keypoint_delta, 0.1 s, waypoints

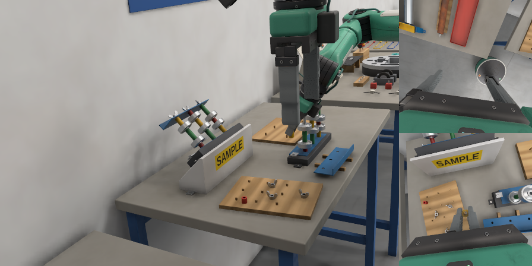R 233 440 1237, -40 88 24, 53 0 85, 14. L 121 159 555, 0 100 0, 43 0 90, 110. Base. Camera 611, -3 32 95, 99 10 0

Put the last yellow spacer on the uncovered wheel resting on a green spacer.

R560470600507500512493500488 L500499501499500499499499499 B500500500
